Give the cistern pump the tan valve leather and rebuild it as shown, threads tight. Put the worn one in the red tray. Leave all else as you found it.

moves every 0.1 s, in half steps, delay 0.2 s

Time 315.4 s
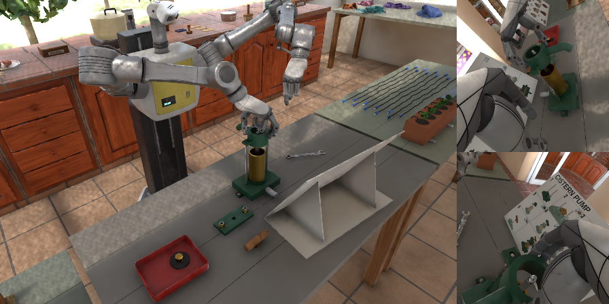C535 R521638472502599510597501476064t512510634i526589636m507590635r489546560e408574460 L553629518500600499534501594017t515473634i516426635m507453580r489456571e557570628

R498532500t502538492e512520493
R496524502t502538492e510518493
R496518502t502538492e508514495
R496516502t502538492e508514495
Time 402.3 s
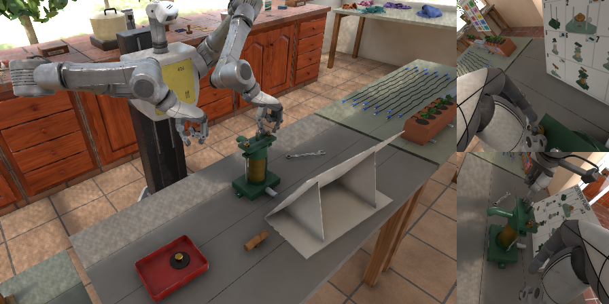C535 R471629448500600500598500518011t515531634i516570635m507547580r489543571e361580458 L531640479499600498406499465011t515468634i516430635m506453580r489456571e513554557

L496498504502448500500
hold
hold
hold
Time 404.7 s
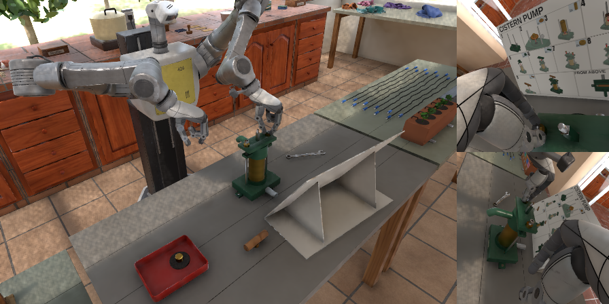C535 R471629448500600500598500518011t515531634i516570635m507547580r489543571e361579458 L531640479500600501405500532001t516462634i518439635m506453573r489456564e520551566

L502498504498608502500t502485496m500500497r500499498
L502498504498608502500t502486496m500499497e567536559
L502498504498600502500t502486496r500499499
L502498504498590504500
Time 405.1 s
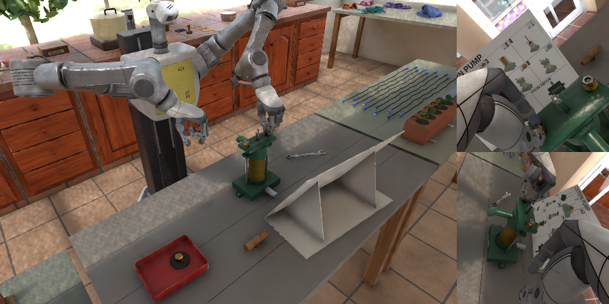C535 R471629448500600500598500518011t515531634i516570635m507547580r489543571e361580458 L530640480501600501455499589000t517462634i518438636m507452570r489455561e537555582

L502498502498586504500e575594516
L502498502498590502500e591640503
L506498504500594502500
L506498504500600504500
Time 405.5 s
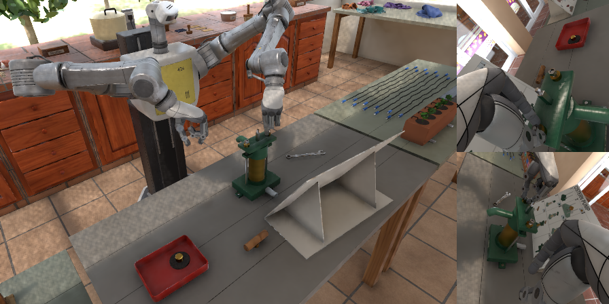C535 R471629448500600500598500518011t515531634i516570635m507547580r489543571e361580458 L530640479501600500519500598001t516462635i518438636m507452568r489454560e548565589

L502498502502606504500
L502498502502610504500
L502498502502610502500
L502498502502610502500e439538380
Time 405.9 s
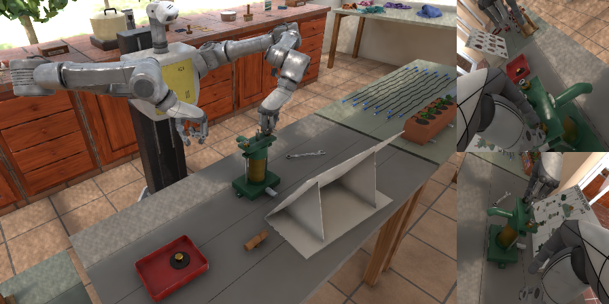C535 R471629448500600500598500518011t515531634i516570635m507547580r489543571e360580458 L531640480501600500579499561001t517461634i518438636m507452568r489454560e558589582

L500500504502602502500e427516383
L500500504504568502500
L500498504
hold
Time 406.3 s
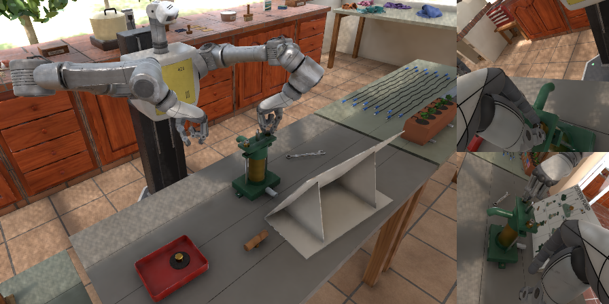C535 R471629448500600500598500518011t515531634i516570635m507547580r489543571e361580458 L531640479500600499600500492000t517461634i518437636m507452568r489454560e548597562

hold
Lt501491497i501513496
L500498504500498500500t500497499i500504499
L500500504t500501500i500499500
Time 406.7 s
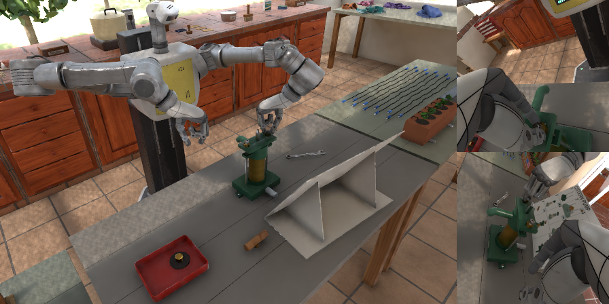C535 R471629448500600500598500518011t515531634i516570635m507547580r489543571e361580458 L531640479500600500599500486000t517461634i518437636m507452568r489454560e545598557

L500500504500492500500
L500500504500454500500t500501500i500499500e529490538
L500500504500412500500i500499500
L502498506500388500500t500502500i500497500e558468608
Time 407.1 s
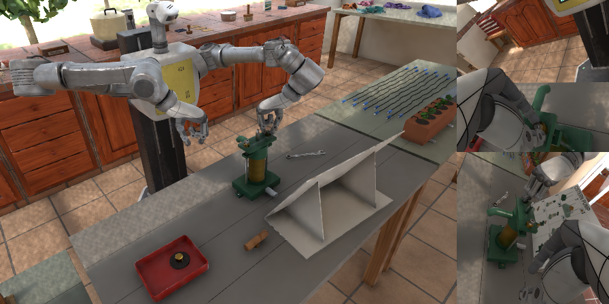C535 R471629448500600500598500518011t515531634i516570635m507547580r489543571e361580458 L531640479500600500600500492003t516462634i517435636m507452568r489454560e546598558

L501498508498384500500t499506500i499494499m500501503r500501503
L498496506496386500500t499506500m500503505r500502506e521430595
L498498504496390502500i499497499m500501508r500503507
L498496502496400502500t500501500i499500500m500500505r500501506
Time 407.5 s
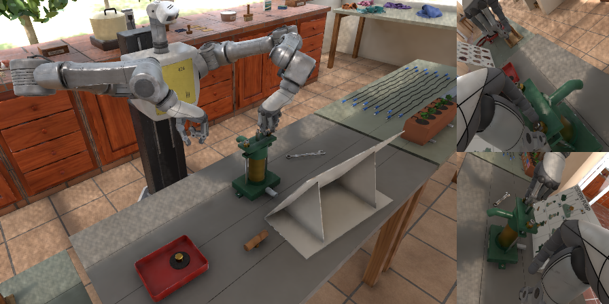C535 R471629448500600500598500518011t515531634i516570635m507547580r489543571e360580458 L531640480501600502577498564009t516466634i517430636m507452570r489455562e556590577

L496498502496410500500i500502500m500500503r500500505e458402525
L496498502496416500500i500502500m500500502e438394505
L496498504498416500500m500500502r500500502
L498498504498416498500m500499504e471468484
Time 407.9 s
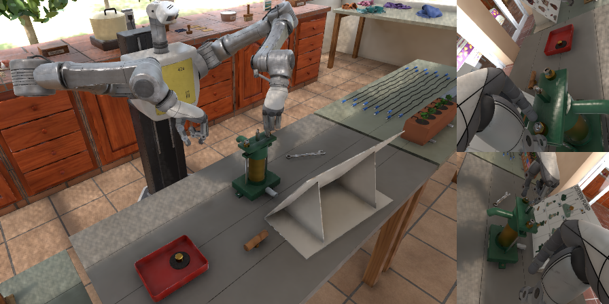C535 R471629448500600500598500518011t515531634i516570635m507547580r489543571e361580458 L531640479500600501518499598011t515469634i516429636m507454576r489456570e552572589

L500498504498412498500m500500502
L502500502498400498500m500500502
L500498502500388498500m500500501
L496498500500382498500
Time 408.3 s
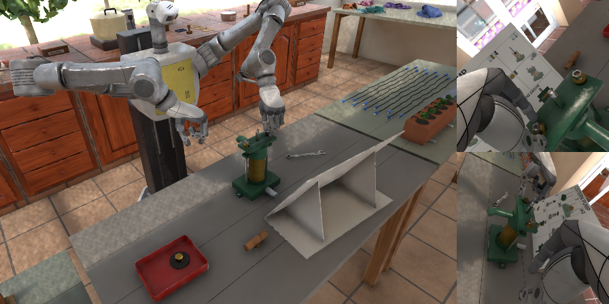C535 R471629448500600500598500518011t515531634i516570635m507547580r489543571e361580458 L531640480499600500458500591011t515469634i517430636m507454579r489456571e544561587

L496496500502380498500m500499501e414482402
L498498502502382498500
L500498504502382498500e410508399
L500500504504382498500
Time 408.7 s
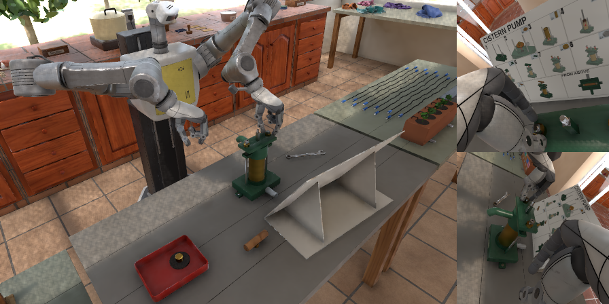C535 R471629448500600500598500518011t515531634i516570635m507547580r489543571e361580458 L531640479499600499405499530011t515469634i517430636m507453580r489456571e531556572

L498498504504382498500e418538402
L498498504504382498500
L496496502502396498500
L496500504502438500500
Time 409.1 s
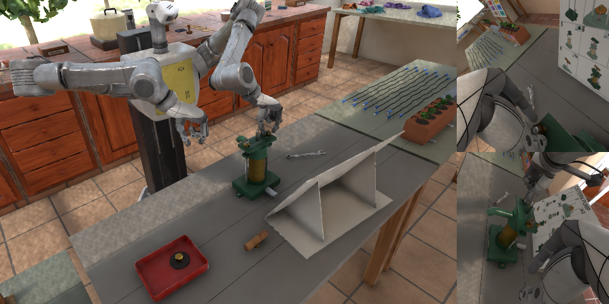C535 R471629448500600500598500518011t515531634i516570635m507547580r489543571e361580458 L531640480499600499414499449011t515469634i517430635m507453580r489456571e515559554

hold
L500498506502496500500
hold
hold
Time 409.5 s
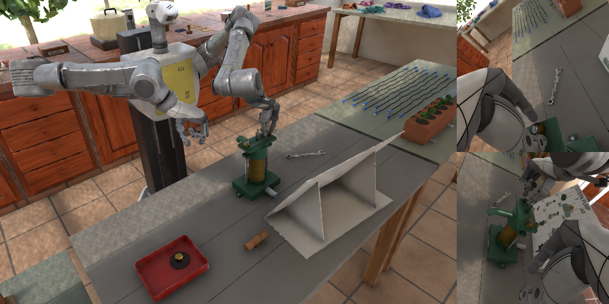C535 R471629448500600500598500518011t515531634i516570635m507547580r489543571e361580458 L531640480500600500438500421011t515469634i517430635m507453580r489456571e510566545

Lt501497500i500503500
L500498502500498500500t501495500i500505500
L500498504500500500500t501495500i500505500
L500498504500504500500t501495500i501505500
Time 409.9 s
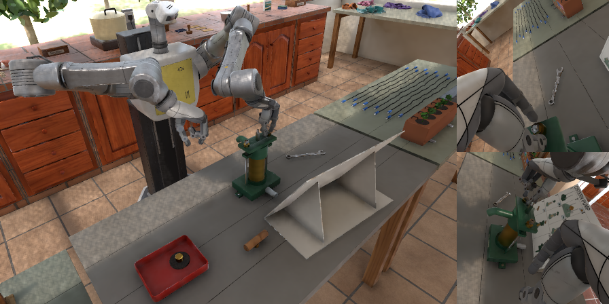C535 R471629448500600500598500518011t515531634i516570635m507547580r489543571e361580458 L531640479500600500439500421009t516467634i517431636m507453580r489456571e509567545

L500498504500502500500t501495500i501505500
Lt500497499i500503499
L500500504500508500500t501493497i501507497m500500498r500500498
L500500504500520500500t501493497m500500496r500500497e498492506
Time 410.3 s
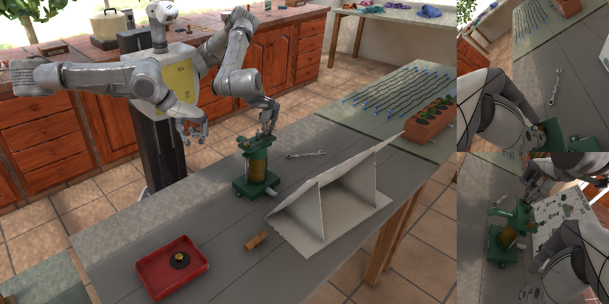C535 R471629448500600500598500518011t515531634i516570635m507547580r489543571e361580458 L531640480500600500438500421003t516463635i517436636m507453580r489456571e509567545

L500498504498536500500t501492498i501508498r500500497
L500498504498550500500t501491498i501508498m500500497r500500497
L500496504498574500500t501490498i501509498m500500497r500500497
L500498504500596500500t501488497i502510497m500500497r500500497e537458559
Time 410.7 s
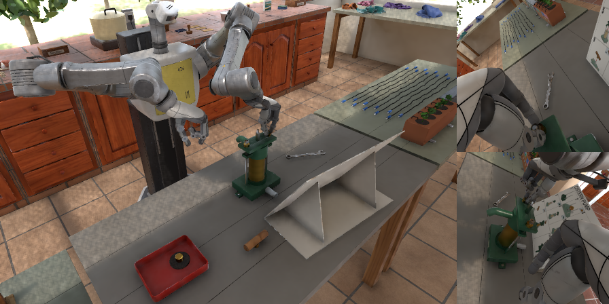C535 R471629448500600500598500518011t515531634i516570635m507547580r489543571e361580458 L531640479500600500425500434001t516462634i517437635m507453577r489456568e510564547

L500498504500608500500t501487496i502511496m500500497r500499497
L500498504498610500500t501486495i502512496m500500497
L502498504498610502500t502485495i502513496m500500497r500499498e575488583
L502498504498610502500t502484495m500500497r500499498
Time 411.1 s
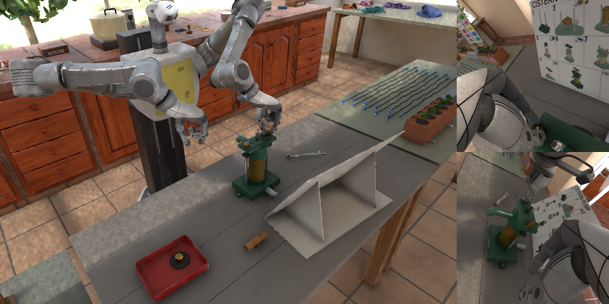C535 R471629448500600500598500518011t515531634i516570635m507547580r489543571e361580458 L531640479501600501400501495001t516462634i517438635m507452573r489456564e517556559

L500498506498610502500t502485495m500500497r500499498
L502500506498608502500t502485495m500499497r500499498e584528580
L502498504498608502500t502485495i502513495
L502498504498608502500t502485495e561536560
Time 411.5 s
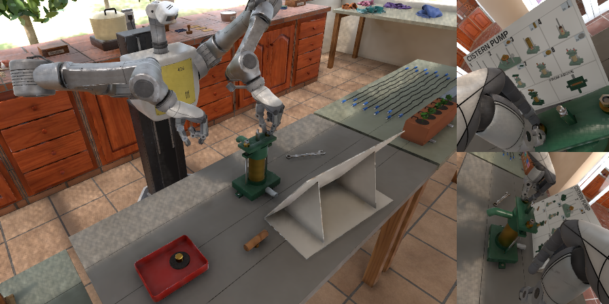C535 R471629448500600500598500518011t515531634i516570635m507547580r489543571e361580458 L530640479501600501426500567001t517462634i517438636m507452569r489454562e533555576

L504500504498602504500
L504498504496594504500e550554526
L502498502496590502500t501486495e567596513
L504498502498592502500e574634496
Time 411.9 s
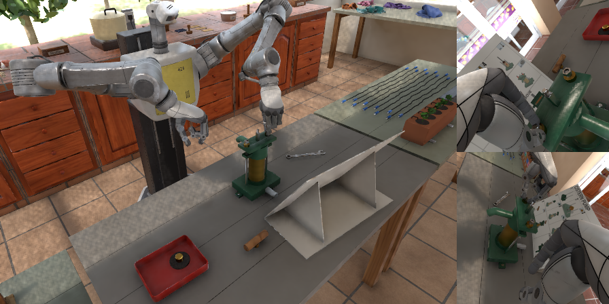C535 R471629448500600500598500518011t515531634i516570635m507547580r489543571e361580458 L530640480501600501491499600001t517461634i517438636m507451568r489454561e545561587

L506498504500594502500
L504498502500602502500
L500498502502608502500
L500500502502610504500
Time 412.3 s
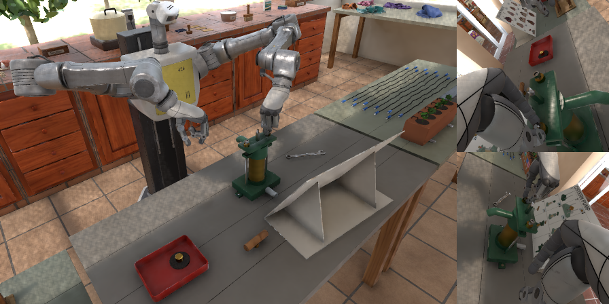C535 R471629448500600500598500518011t515531634i516570635m507547580r489543571e361580458 L531640480501600500554500584001t517461634i517437636m507451568r489454561e557582588

L500500502502610504500e457554387
L500498502502610502500
L500498502502598500500e425512387
L500500504504558500500t501488496i502515494
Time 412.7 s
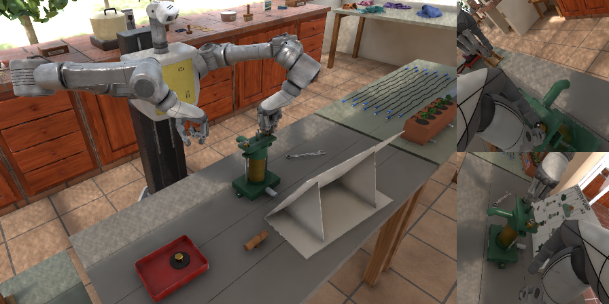C535 R471629448500600500598500518011t515531634i516570635m507547580r489543571e361580458 L531640480500600499598500522000t517460634i517436636m507451568r489454561e555597571

L500500504504522500500
L500500506
Lt501491497i502512496
Lt500495499i501507498
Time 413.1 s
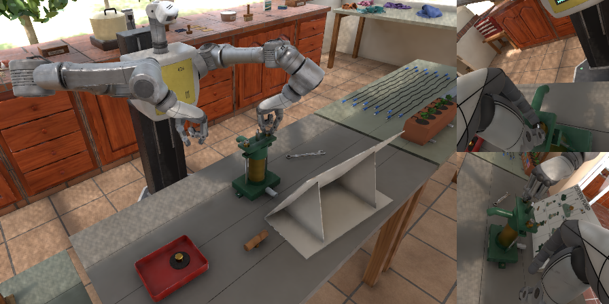C535 R471629448500600500598500518011t515531634i516570635m507547580r489543571e361580458 L531640479500600500599500486000t517460634i517436635m507451568r489454561e545598558

L500498504500498500500t500499500i500502500
Lt500500499i500499500
Lt500500499
L500500504500488500500i500499500
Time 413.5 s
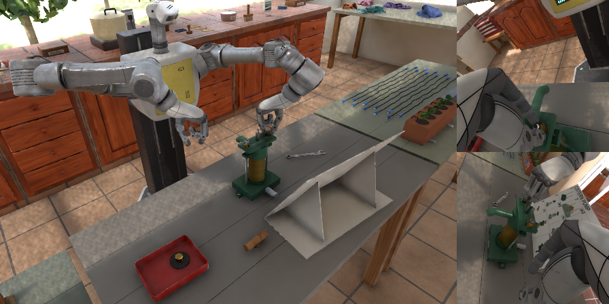C535 R471629448500600500598500518011t515531634i516570635m507547580r489543571e361580458 L531640480500600500599500487002t517461634i517435636m507451568r489454561e545598557

L500500502500446500500t500501500e534490550
L500498504500406500500t499504500i499497499
L500496506498386500500t499505500i499496499e559464612
L500496506496382500500
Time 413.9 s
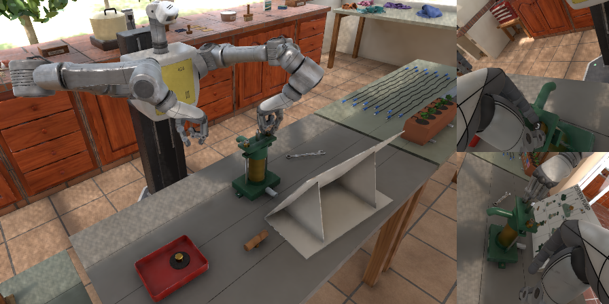C535 R471629448500600500598500518011t515531634i516570635m507547580r489543571e361580458 L531640479500600501599500511004t516463633i517434636m507451568r489454561e548597561

L498496504496386500500i500498500m500502503r500501504e519430593
L496496504496392500500t500501501m500503505r500501506
L496496502496402500500t500501501m500501509r500501506
L496496502496410500500r500501506e458402523
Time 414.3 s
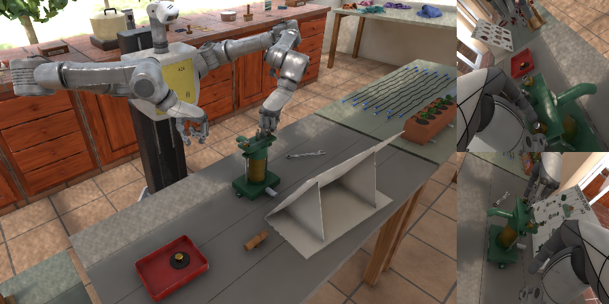C535 R471629448500600500598500518011t515531634i516570635m507547580r489543571e360580458 L531640480501600502560498580010t516467633i516430635m507453569r489455563e557586582

L498498504496412500500m500500504r500501505
L498496504496412498500m499500502e447424490
L498498504498414498500m499500502e448442474
L498498502500406498500m500500502
